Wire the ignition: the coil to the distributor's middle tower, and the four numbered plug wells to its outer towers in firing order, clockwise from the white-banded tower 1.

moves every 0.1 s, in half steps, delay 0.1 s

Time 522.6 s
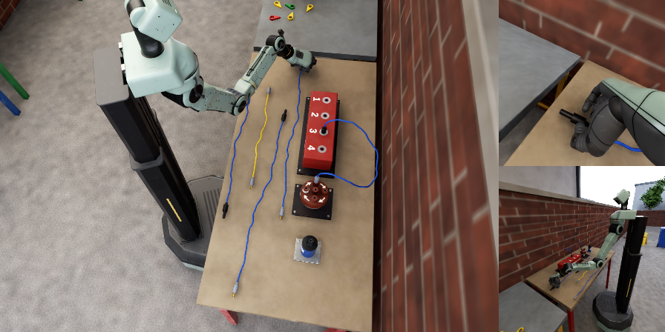C561 R546868596506597525599498484015t522533629i523580631m508552590r486548580e462827512

hold
hold
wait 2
Rt500503500i500496500
Rt500505500i501495500
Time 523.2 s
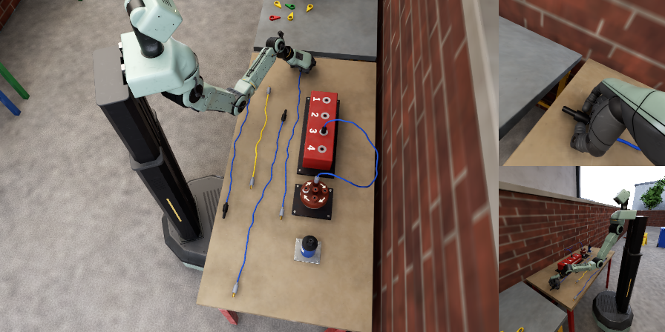C561 R545869596506597525599498484015t522533628i523580631m508552590r486548580e462827512

Ri501495500
Ri501495500
Ri500495500
Rt500497500i500499500
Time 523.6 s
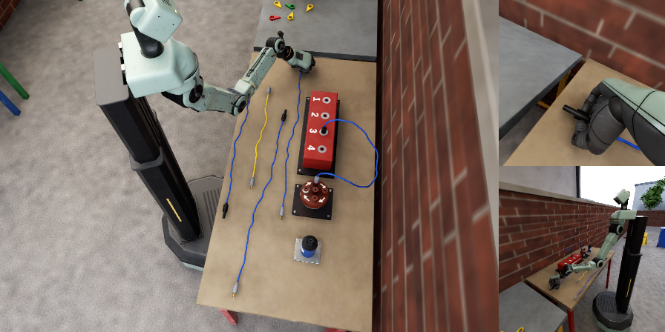C561 R545869596506597525599498484008t522537629i524575631m508552590r486548580e462827512

Rt501509495i502489494m500500498r500500498
Rt503523488i505479486m500500496r500500496
Rt504531482i506473480
Ri506474482m500500496r500500496
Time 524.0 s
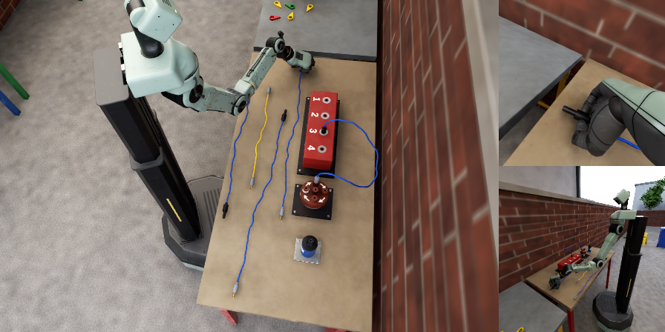C561 R545869596506597525599498484005t522538627i524572629m508552588r486548578e462827512

R500494498t504530483i506472482m500500496r500500497
R500482498t505529484r500500497
R501466496m500500496r500501497
R503448492i506471480m500500496r500501497
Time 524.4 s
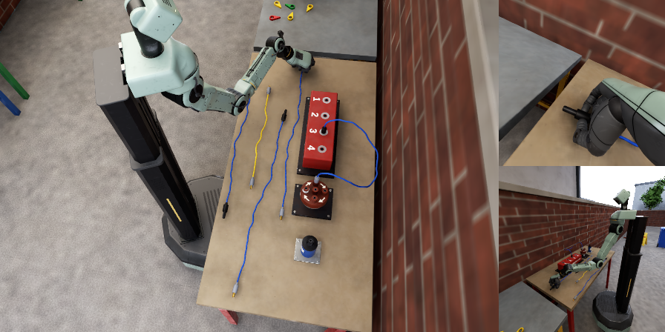C561 R545868596506597525599498484003t522540627i524572630m508552583r487548574e462827512

R502432475495496497500
R504420457489488492500m500500497r500501497
R504418443482484487500m500501497
R503424435477482483500
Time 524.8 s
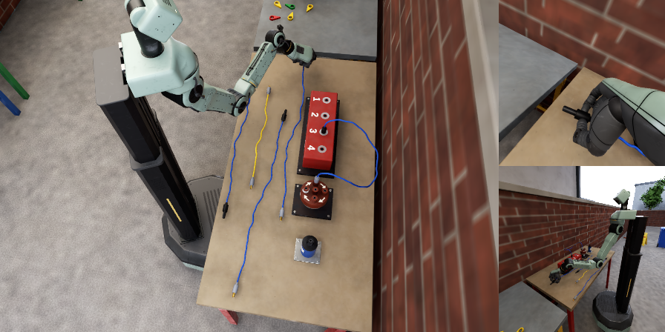C561 R546856592508597523599495487003t522540627i524572630m508553579r486549571e462828511

R504432431473480482500r500502498
R505438426473480482500
R505444424473480482500
R505448424475480481500
